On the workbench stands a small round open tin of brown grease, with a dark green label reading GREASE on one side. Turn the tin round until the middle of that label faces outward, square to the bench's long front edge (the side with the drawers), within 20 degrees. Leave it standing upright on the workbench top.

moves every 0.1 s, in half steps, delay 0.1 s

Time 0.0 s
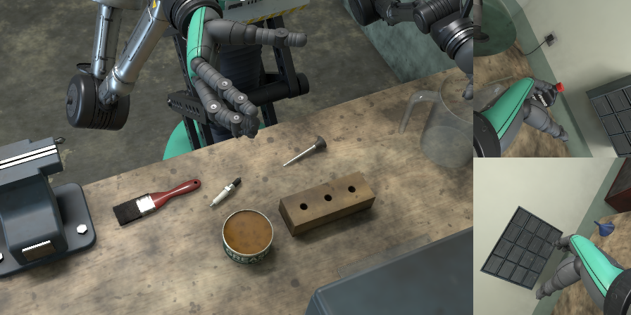C558 R514615348588490453453507412096t515488623i521606624m504606625r487607622l472604602e443693401 L603656374476491403404484525096t515512623i521394624m504394625r487393622l472396602e580708494

hold
R500512497501500504500
R497534492503498511500
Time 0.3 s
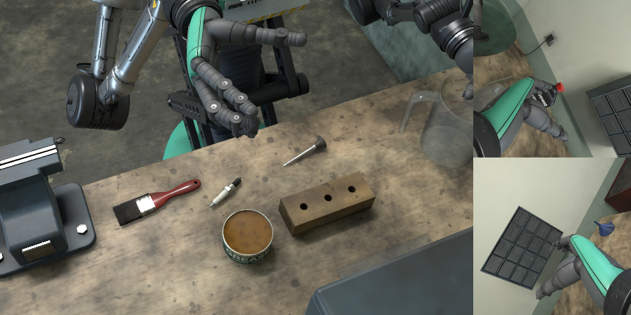C558 R514615348588490453453507412096t515488623i521606624m504606625r487607622l472604602e443693401 L603656374476491403404484525096t515512623i521394624m504394625r487393622l472396602e580708494

R493560487504494518500
R484582484506488525500e429510545
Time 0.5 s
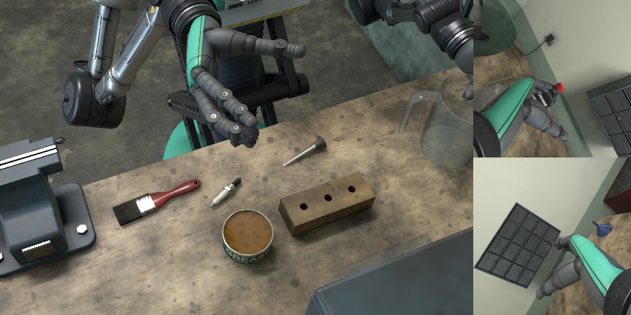C558 R513620347589495454454506411096t515488623i521606624m504606625r487607622l472604602e441693403 L603656374476491403404484525096t515512623i521394624m504394625r487393622l472396602e580708494

R477594486507484530500e411502555
R472598489506480531500e408494564
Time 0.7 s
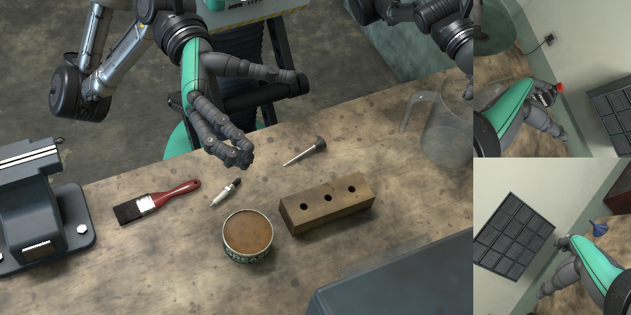C558 R512631345591506458458503409096t515488623i521606624m504606625r487607622l472604602e434695408 L603656374476491403404484525096t515512623i521394624m504394625r487393622l472396602e581708494

R469598492504478530500e408484567
R467598493503476528500
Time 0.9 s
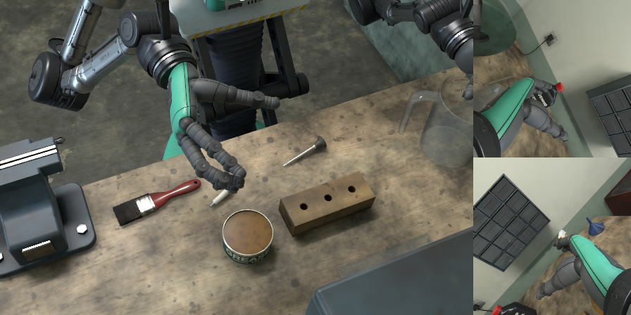C558 R508642344593517466465501406096t515488623i521606624m504606625r487607622l472604602e424694414 L603656374476491403404484525096t515512623i521394624m504394625r487393622l472396602e581708494

R469596494500474528500
R470594496500474528500
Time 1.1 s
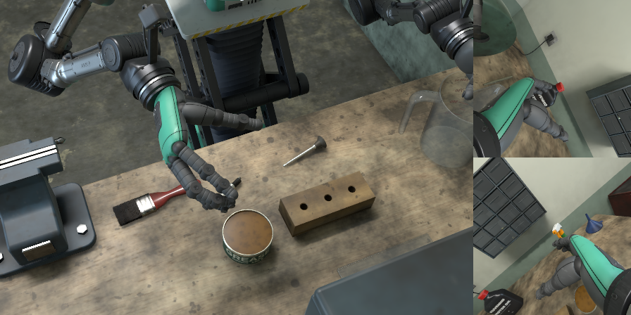C558 R505653344593526475474498403096t515488623i521606624m504606625r487607622l472604602e414692421 L603656374476491403404484525096t515512623i521394624m504394625r487393622l472396602e580708494

R473592499500476528500
R477590500499476530500
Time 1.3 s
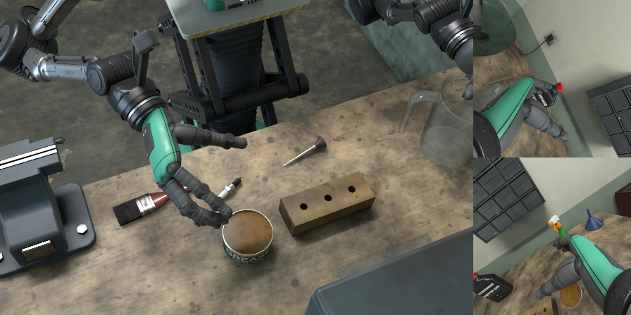C558 R502663344592536484484496401096t515488623i521606624m504606625r487607622l472604602e406687427 L603656374476491403404484525096t515512623i521394624m504394625r487393622l472396602e580708494

R484586499496476530500
R492580497494478528500e466446489
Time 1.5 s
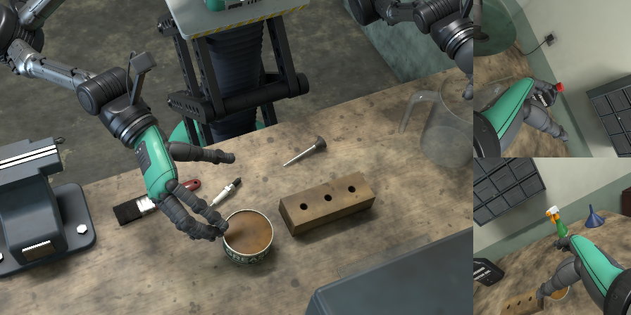C558 R499673344589546492494493400096t515488623i521606624m504606625r487607622l472604602e401682429 L603656374476491403404484525096t515512623i521394624m504394625r487393622l472396602e581708494

R499568499496482524500
R504550499497488520500
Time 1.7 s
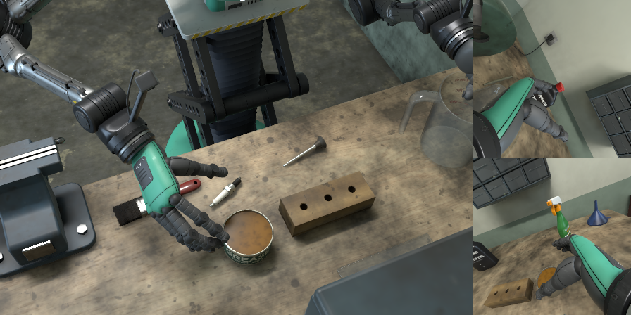C558 R498682344584554497503491400096t515488623i521606624m504606625r487607622l472604602e397676428 L603656374476491403404484525096t515512623i521394624m504394625r487393622l472396602e580708494

R504528499499494513500
R503510500
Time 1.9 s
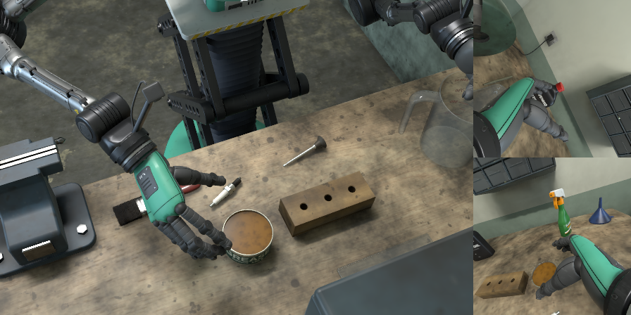C558 R499687344581559500507490401096t515488623i521606624m504606625r487607622l472604602e396673426 L603656374476491403404484525096t515512623i521394624m504394625r487393622l472396602e581708493

hold
hold
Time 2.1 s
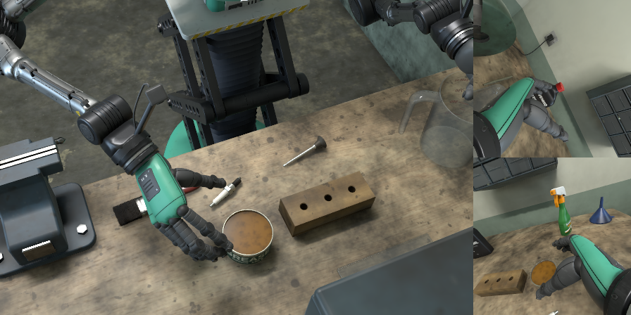C558 R499688344580560500508490401096t515488623i521606624m504606625r487607622l472604602e396672425 L603656374476491403404484525096t515512623i521394624m504394625r487393622l472396602e581708493

hold
hold
R513514499
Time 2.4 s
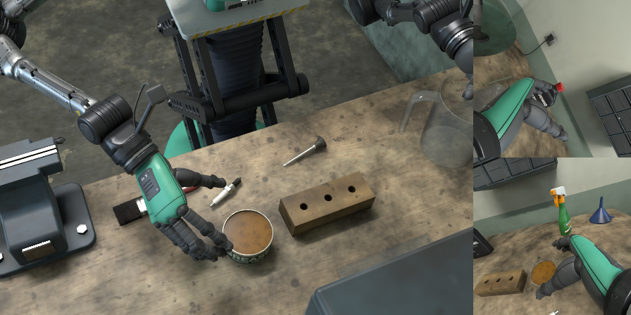C558 R499688344580560500507491401096t515488623i521606624m504606625r487607622l472604602e396672425 L603656374476491403404484525096t515512623i521394624m504394625r487393622l472396602e581708493

R525530497
R531544497
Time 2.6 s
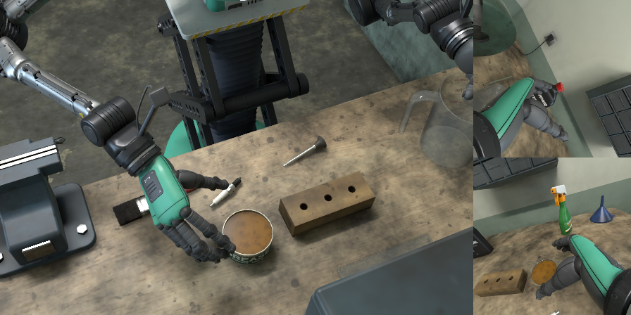C558 R501690344580560500507491401096t515488623i521606624m504606625r487607622l472604602e397673425 L603656374476491403404484525096t515512623i521394624m504394625r487393622l472396602e581708493

R533550498
R528548500
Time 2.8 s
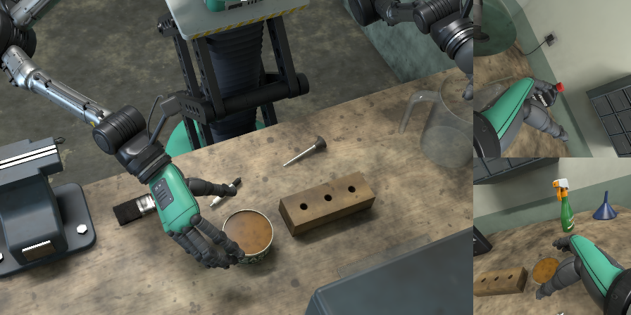C558 R504695344580560500507491401096t515488623i521606624m504606625r487607622l472604602e399677424 L603656374476491403404484525096t515512623i521394624m504394625r487393622l472396602e580708494

R521540501
R513528501
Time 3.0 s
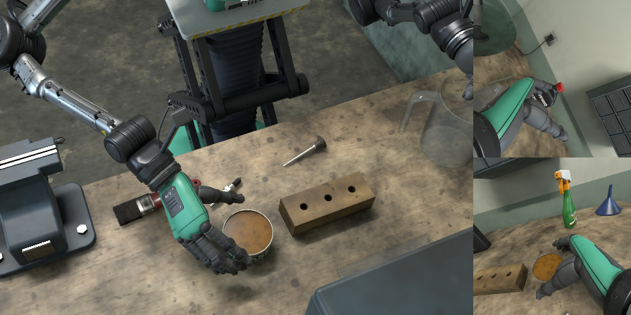C558 R507700344580560500507491401096t515488623i521606624m504606625r487607622l472604602e403682424 L603656374476491403404484525096t515512623i521394624m504394625r487393622l472396602e581708493

R506518500
R503508500499500501500
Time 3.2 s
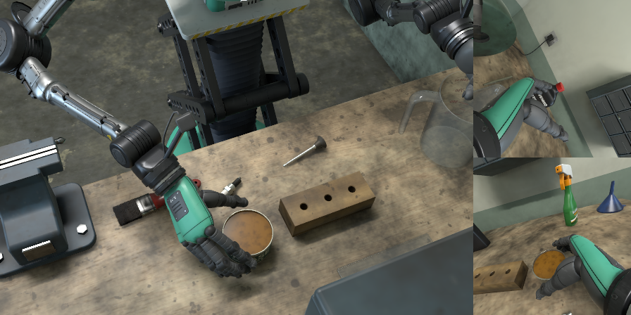C558 R508703344580560500507491401096t515488623i521606624m504606625r487607622l472604602e404684424 L603656374476491403404484525096t515512623i521394624m504394625r487393622l472396602e581708493

hold
hold
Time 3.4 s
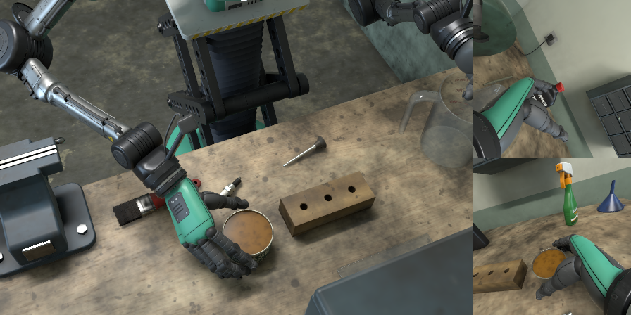C558 R508704344580560500508490401096t515488623i521606624m504606625r487607622l472604602e405685424 L603656374476491403404484525096t515512623i521394624m504394625r487393622l472396602e581708493

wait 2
Rt500502501i500498501m500497500r500497500l500498501
Rt500508501i500492501m500492500r500492500l500494503
Rt500511501i500489501m500488500r500488500l500492504
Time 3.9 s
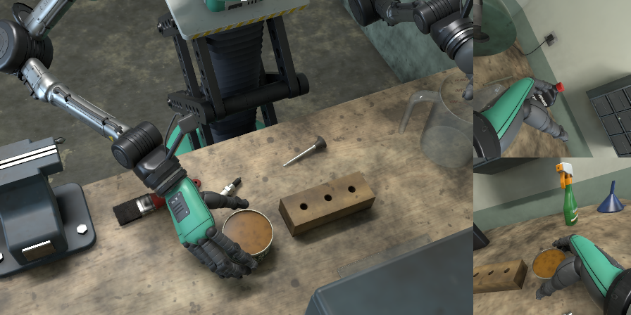C558 R508704344580560500507490401096t515488623i521605624m504606625r487606622l472604603e405685424 L603656374476491403404484525096t515512623i521394624m504394625r487393622l472396602e581708494

Rt500512500i500488500m500488500r500488500
Rt500503500i500499500m500499500r500494500l500495502
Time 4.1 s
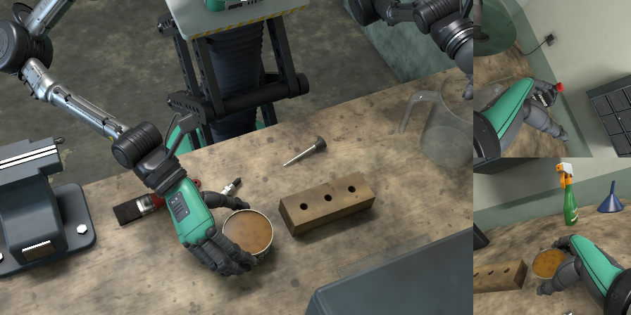C558 R508704344580560500507490401087t515496624i521597626m504598625r488598622l472599605e405685424 L603656374476491403404484525096t515512623i521394624m504394625r487393622l472396602e581708494

Rt500508501i500497501m500501500r500497500l500496502
Rt501521501i500490501m500497500
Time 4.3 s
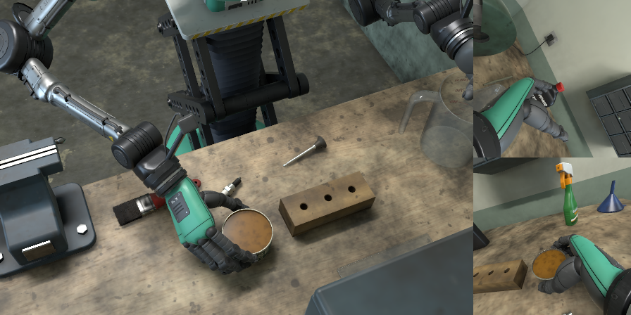C558 R508704344580560500507490401079t515500624i521594625m504593625r488592622l472595607e405685424 L603656374476491403404484525096t515512623i521394624m504394625r487393622l472396602e581708494

Rt501534498i499483501m500492500
Rt501532498i499481501m500492500
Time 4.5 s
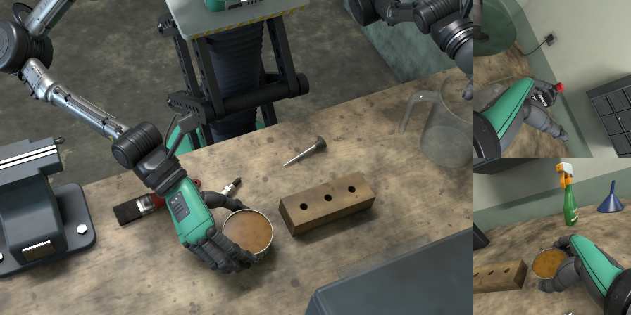C558 R508704344580560500507490401076t515503625i521594626m504594625r488591622l472593608e405685424 L603656374476491403404484525096t515512623i521394624m504394625r487393622l472396602e581708494

R500494500500504500500t501533496i499478500m500490500r500497500l501498501
R499488501500512500500i500477500
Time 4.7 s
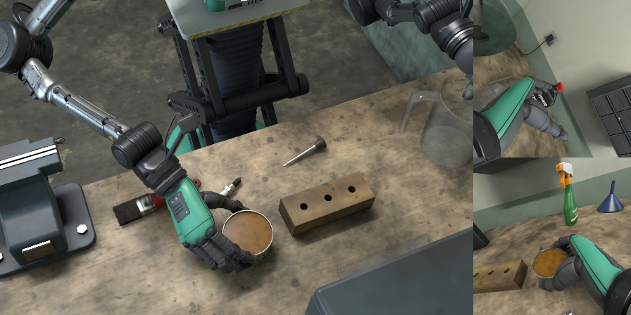C558 R508704344580560500507490401074t515505625i521595626m504594625r488591622l472593608e405685424 L603656374476491403404484525096t515512623i521394624m504394625r487393622l472396602e581708494

R500486503499524499500t502532496
R501486504499532499500t503533496r500496500
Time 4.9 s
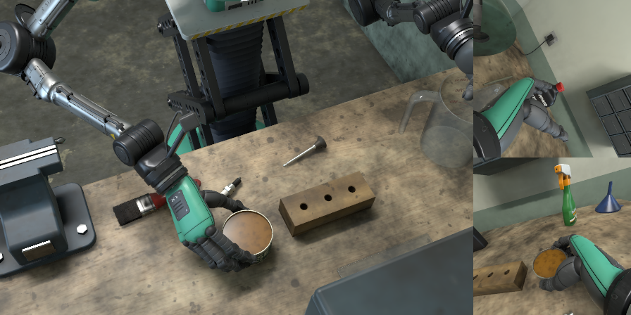C558 R508703344579561497504490401074t514505625i521594626m504593625r488590622l473591609e406687426 L603656374476491403404484525096t515512623i521394624m504394625r487393622l472396602e581708494

R500488506500536500500
R500492506500538500500
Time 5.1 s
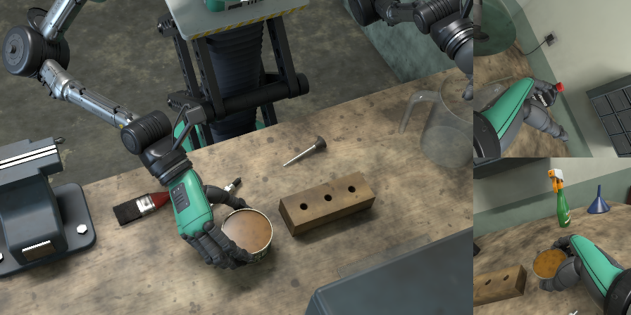C558 R508702344579560488492490401074t514505625i521594626m504593626r488589622l473591609e412694431 L603656374476491403404484525096t515512623i521394624m504394625r487393622l472396602e581708493

R501496504500540500500
R503498503501538499500
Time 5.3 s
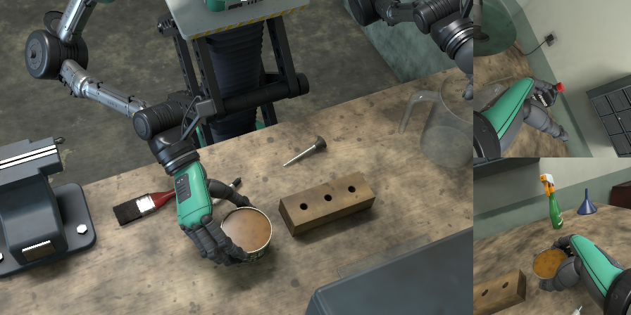C558 R508701344576560477478490403074t515504625i521594626m504593626r487589622l473591609e419700436 L603656374476491403404484525096t515512623i521394624m504394625r487393622l472396602e581708493

R503498503501538499500
R504498504499538499500
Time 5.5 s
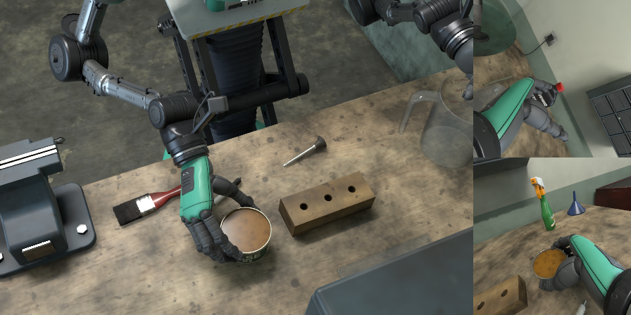C558 R508701344572560466465491407074t515504625i521594626m504593626r487589622l473591609e427705441 L603656374476491403404484525096t515512623i521394624m504394625r487393622l472396602e581708493

R506496506499538499500e572522527
R506498506500538500500e555512507
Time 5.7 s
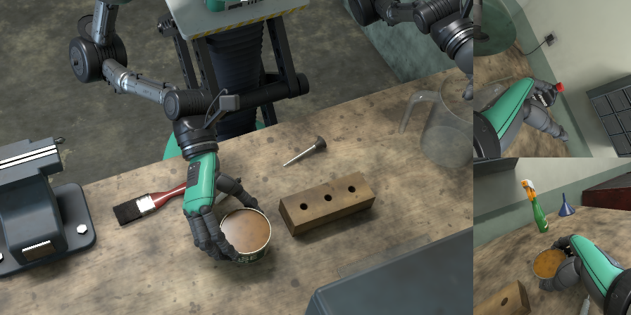C558 R508701344567560456452491413074t515504625i521594626m504593626r487589622l473591609e436709445 L603656374476491403404484525096t515512623i521394624m504394625r487393622l472396602e581708493

R506498503501536501500e535506484
R504500501500536500500e524502470
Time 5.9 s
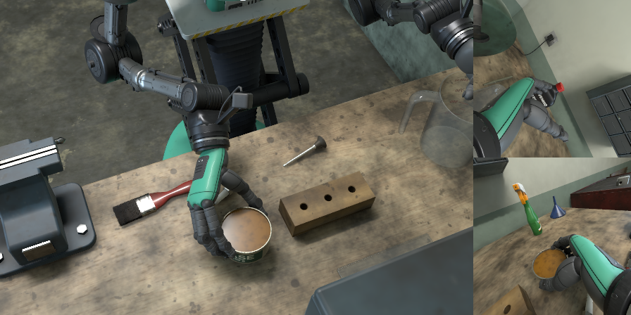C558 R509701344560560447440491421074t515504625i521594626m504593626r487589622l473591609e442710446 L603656374476491403404484525096t515512623i521394624m504394625r487393622l472396602e580708494

R504500501500538500500e520500460
R506498503500538500500e522498452
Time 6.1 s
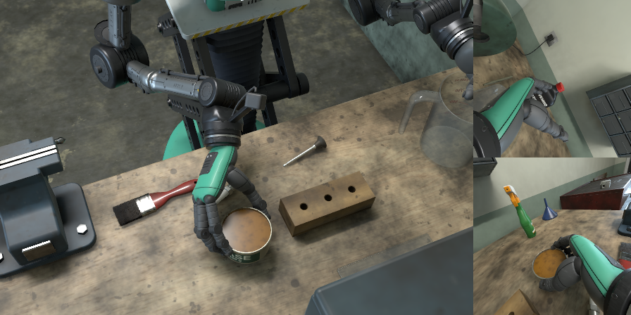C558 R509701344552560440429491430074t515504625i521594626m504593626r487589622l473591609e445711443 L603656374476491403404484525096t515512623i521394624m504394625r487393622l472396602e580708494

R506498503500536500500e525496449
R506500503501536499500e530494450
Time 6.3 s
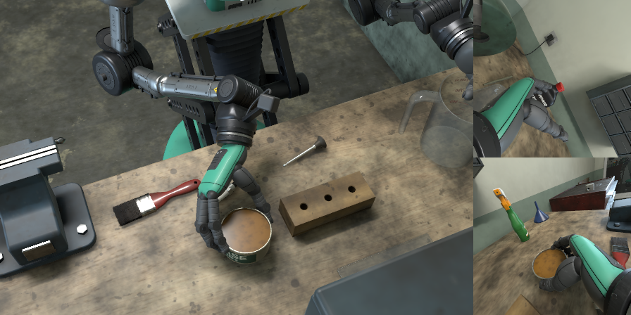C558 R509701344543560432420490441074t515504625i521594626m504593626r487589622l473591609e447710438 L603656374476491403404484525096t515512623i521394624m504394625r487393622l472396602e580708494

R506502503501536499500
R504504501500536500500
